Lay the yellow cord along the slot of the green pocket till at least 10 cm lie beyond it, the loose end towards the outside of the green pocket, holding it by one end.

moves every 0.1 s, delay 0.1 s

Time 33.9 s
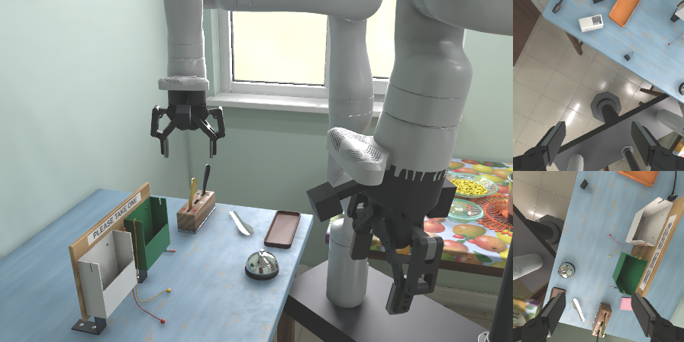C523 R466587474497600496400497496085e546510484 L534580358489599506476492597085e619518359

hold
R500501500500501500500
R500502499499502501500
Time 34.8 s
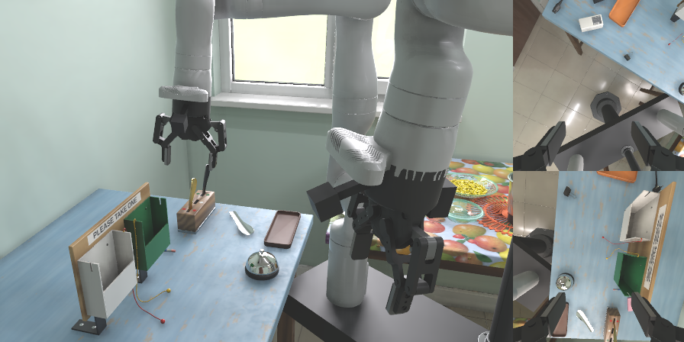C523 R466592472489599493402491517085e551509487 L534580358490599506476492597085e619518359

R500515494495518506500
R500516494495517506500
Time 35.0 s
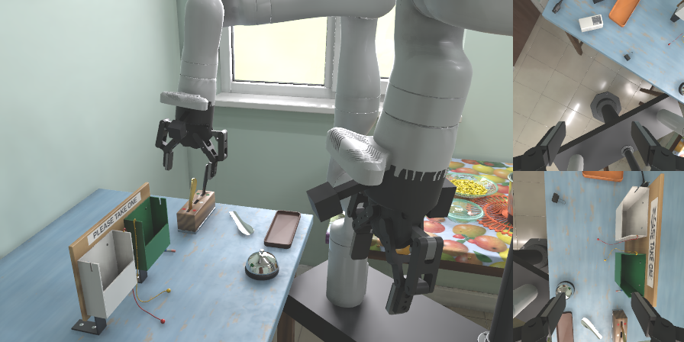C523 R465595471486599492404488527085e554509489 L534580358490599506476492597085e619518359

R500516495496517506500
R500516494496518506500
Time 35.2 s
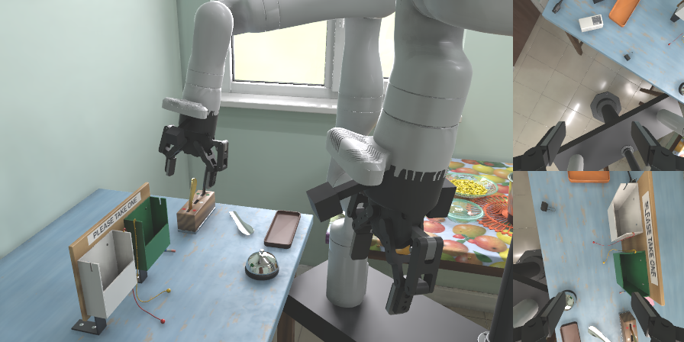C523 R465599470479597491411485543085e557509491 L534580358490599506476492597085e619518359

R499516494495518506500
R499515495495517506500
